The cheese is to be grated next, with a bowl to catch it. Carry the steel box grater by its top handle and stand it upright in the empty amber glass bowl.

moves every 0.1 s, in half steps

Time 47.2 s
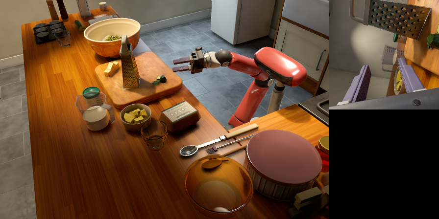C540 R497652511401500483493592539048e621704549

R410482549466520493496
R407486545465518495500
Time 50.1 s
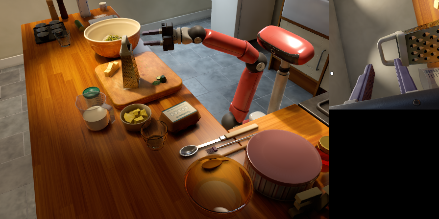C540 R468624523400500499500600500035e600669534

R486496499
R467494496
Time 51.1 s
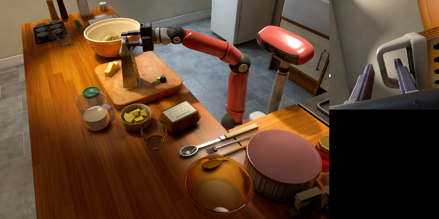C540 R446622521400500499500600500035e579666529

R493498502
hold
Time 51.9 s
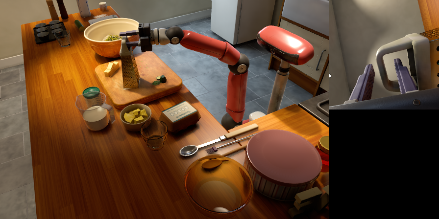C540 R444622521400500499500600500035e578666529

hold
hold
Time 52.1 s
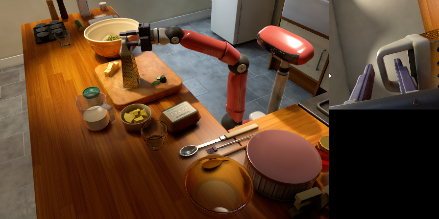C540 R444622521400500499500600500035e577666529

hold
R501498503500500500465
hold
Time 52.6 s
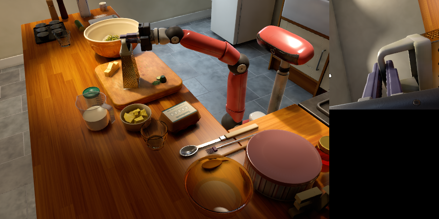C540 R444622521400500499500600500009e577666529

hold
hold
R502494501
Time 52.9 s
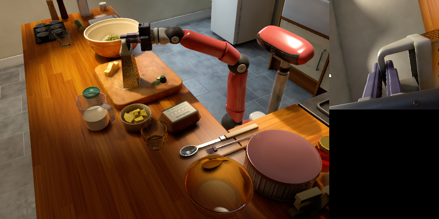C540 R444622521400500499500600500009e577666529

R503480499
R507460492500496500500
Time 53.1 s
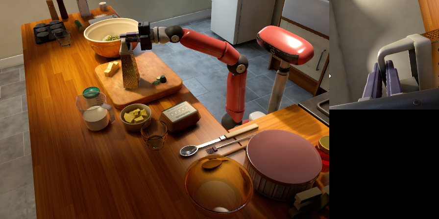C540 R444620521400501498501600500009e576666529

R513440484499494502500
R516438474499492502500
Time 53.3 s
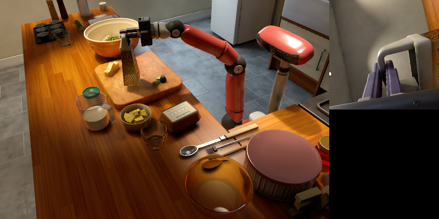C540 R446613518400501496501600500009e574666528

R518450470501490503500
R516470476501492503500
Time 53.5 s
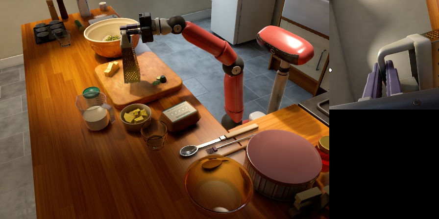C540 R447609515400500492500600500009e571667527

R510484491
hold
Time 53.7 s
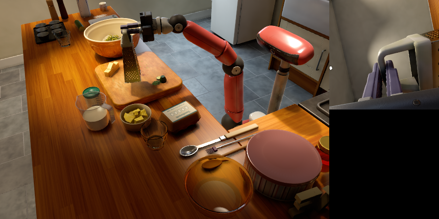C540 R448608514400500492500600500009e571667526

hold
R501498503
R507494492500498500500
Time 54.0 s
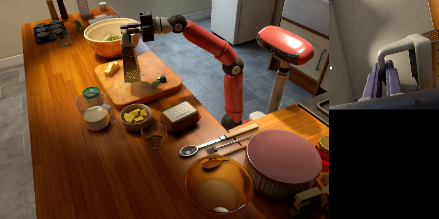C540 R448608514400500492500600500009e570667526

R517486472500492500500
R531478448500486500500
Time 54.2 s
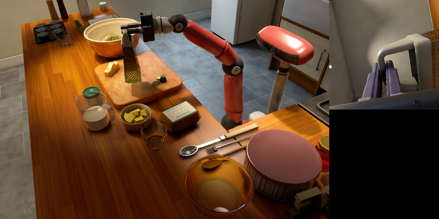C540 R449607512401500489500600501009e570667526

R543472422499482502500
R553470407499478502500
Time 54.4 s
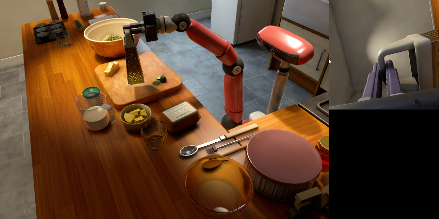C540 R452606506401501485500600501009e571667526

R555474401500476500500
R555478401500474500500
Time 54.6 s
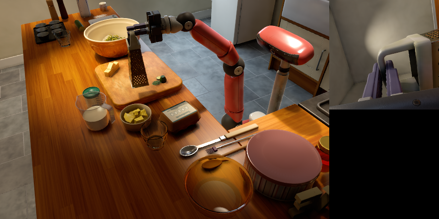C540 R458602493403500475500600500009e571667525

R554482401499474502500
R555486401499474502500
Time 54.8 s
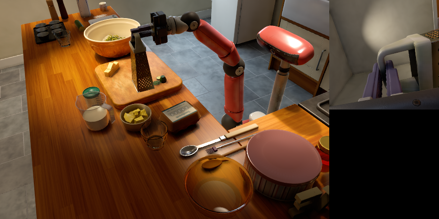C540 R462601485405500468500600500009e571667524

R558488400500474500500
R558492400500476500500
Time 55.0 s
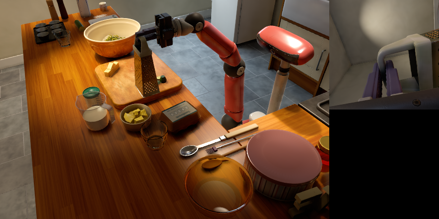C540 R469599472409500458500600500009e571667523

R554496401500476500500
R555496401499474502500
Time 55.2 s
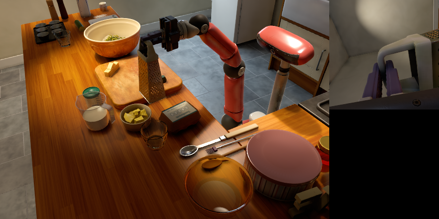C540 R474599464412500452500600500009e571667522

R555496401500474500500
R558496400500474500500
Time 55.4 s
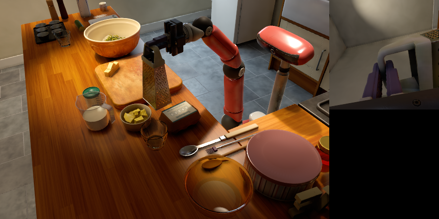C540 R480599450418500442500600500009e570667520

R555498401500474500500
R559496403497472503500
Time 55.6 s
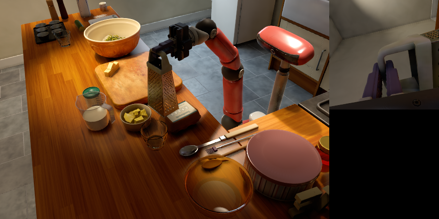C540 R486599439424501435500600501009e568667516

R564494407496472505500
R570492409493470506500
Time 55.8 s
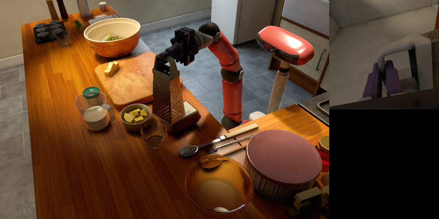C540 R492599429431498428499600499009e567668514

R572492410493470506500
R573492411491468507500
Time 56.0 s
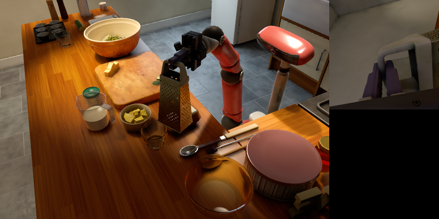C540 R499598419439495421497600497009e566668512

R577492412489466506500
R575494413487466506500
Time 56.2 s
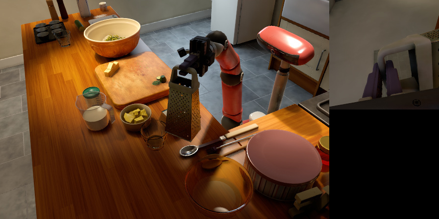C540 R505598412446492416496600494009e566669509

R573498412487468506500
R567504410489470506500
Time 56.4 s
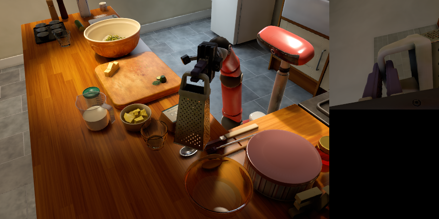C540 R514598400459486410495599487009e564670506

R565510409492472505500
R556514417492478503500
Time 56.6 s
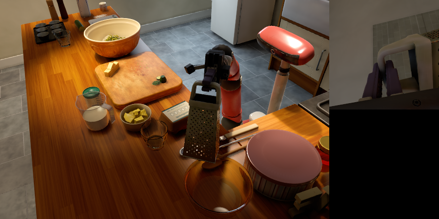C540 R521599390469483407494599484009e562671501

R543518429496486500500
R530518450500492500500
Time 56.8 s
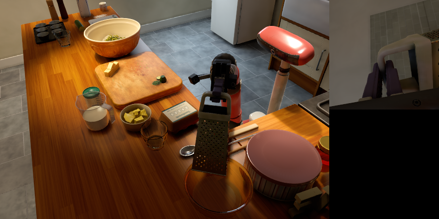C540 R525601381474481405495598482009e561673496

R522516466500496500500
R514508482
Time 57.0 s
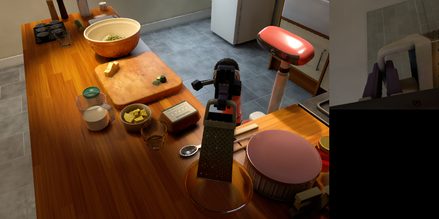C540 R527603377476482405495598482009e561674493

hold
hold
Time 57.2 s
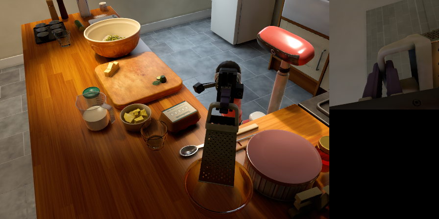C540 R528604376476481405496598482009e562674493

hold
hold
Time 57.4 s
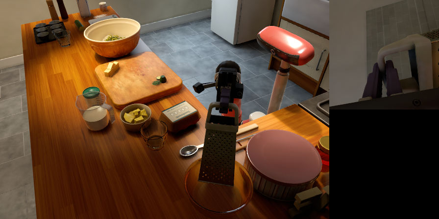C540 R528604376476481405496598482009e562674493

hold
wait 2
R501510503
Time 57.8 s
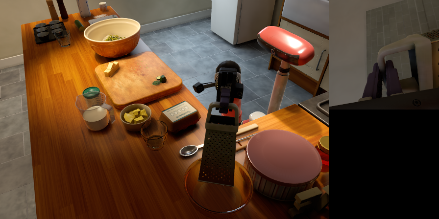C540 R528604376476481405496598482009e562674493

R503526499502500501500
R502544490505500498500
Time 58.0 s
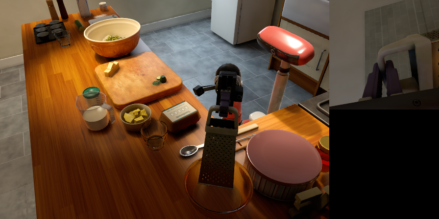C540 R528608375476482405495598483009e562673496

R499556480510500497500
R496562473514500497500
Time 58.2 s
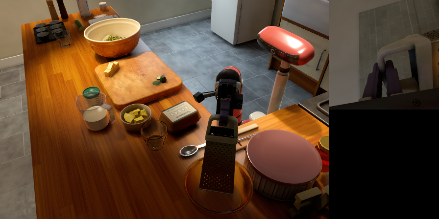C540 R528614372475486404497599487009e563672497

R495560470516500498500
R496552473514498497500
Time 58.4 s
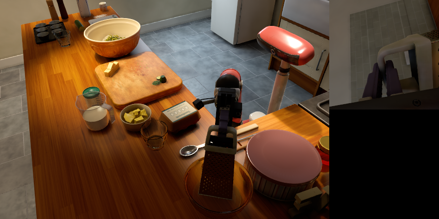C540 R527621369475493403498600493009e562673496

R495544479512500496500
R497534486510500497500
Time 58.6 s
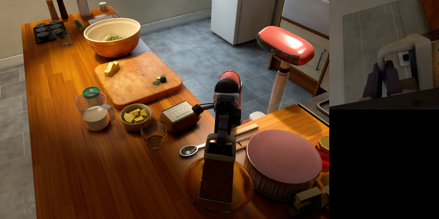C540 R526625367475497403500600497009e562673495

R499528491
R500522496503500499500
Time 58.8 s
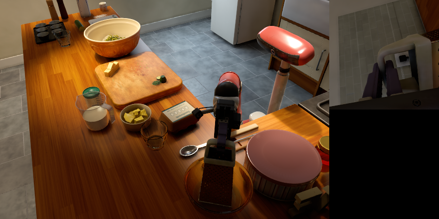C540 R526628365476499403500600499009e562674494

R500516500503500499500
R502510501
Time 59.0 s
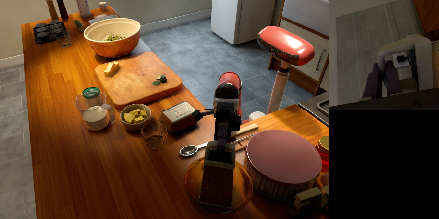C540 R526630365476500403500600500009e562673495

R500506500
hold
hold
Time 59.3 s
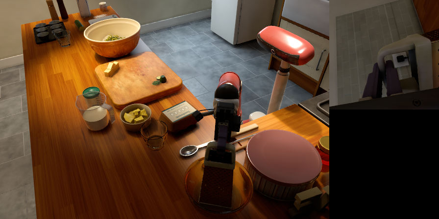C540 R526630365476500403500600500009e562673495

R501498503500500500500
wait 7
R501498503500500500527
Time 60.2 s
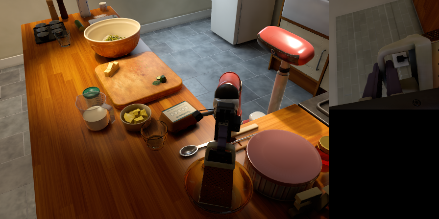C540 R526630365476500403500600500009e562673495

hold
hold
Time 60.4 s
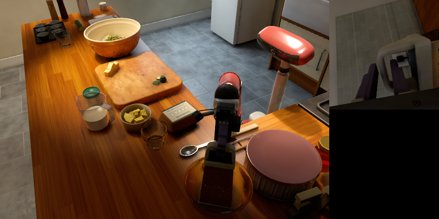C540 R526630365476500403500600500022e562673495

hold
R501498509
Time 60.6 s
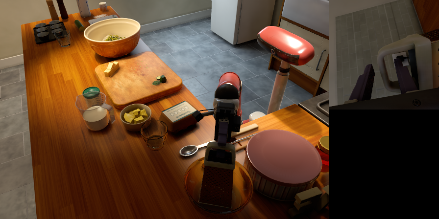C540 R526630365476500403500600500036e562673495

R504500523
R509500544
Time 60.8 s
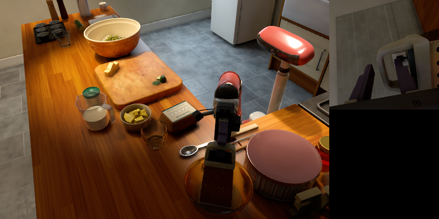C540 R526630365476500403500600500036e562672497

R517494577
R523490601500500500540
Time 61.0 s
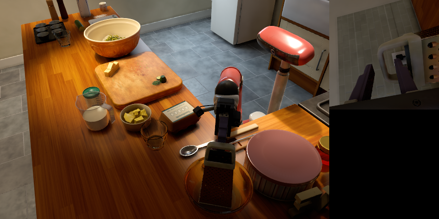C540 R528630370476500403500600500036e566670505

R527484613502500501540
R524482608502500501540
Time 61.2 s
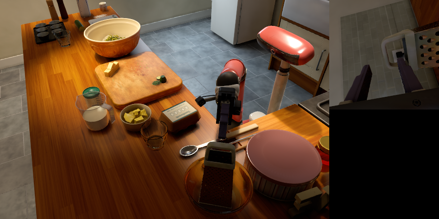C540 R531629384476500403500600500052e572667515

R521480590500500500540
R516484569501500498540
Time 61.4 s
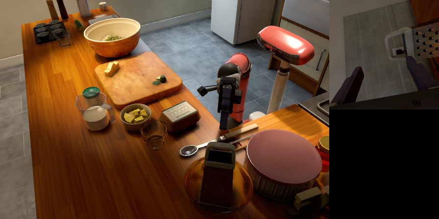C540 R533627392475500403499600500074e579666522

R509490538501500498529
hold
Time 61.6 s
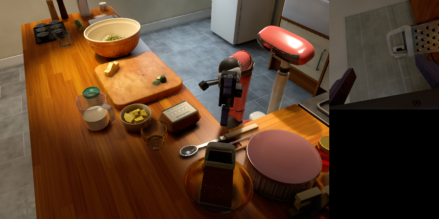C540 R535625399475500403500600500110e582666525

hold
hold
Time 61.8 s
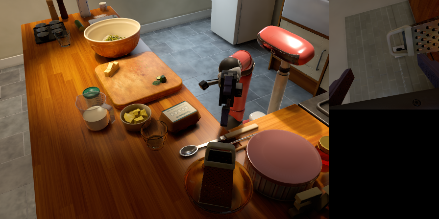C540 R535626398475500403500600500110e582666525

hold
hold
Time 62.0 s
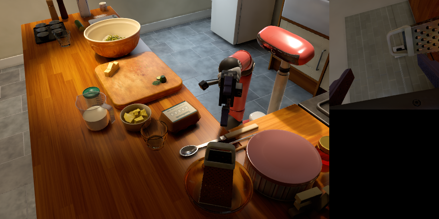C540 R535626399475500403500600500110e582666525

hold
hold
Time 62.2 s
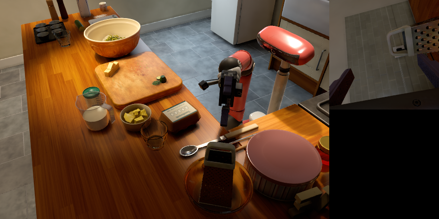C540 R535626399475500403500600500110e582666525

R499500502
hold
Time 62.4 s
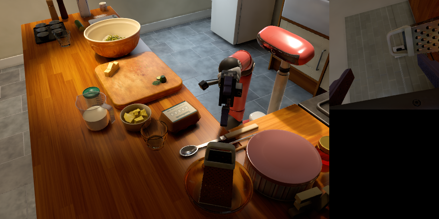C540 R535626399475500403500600500110e582666525

hold
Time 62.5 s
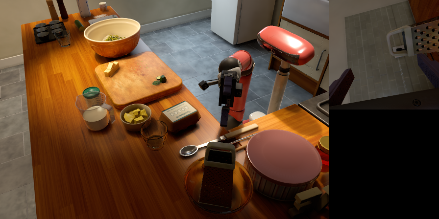C540 R535626398475500403500600500110e582666525

R499498504
done
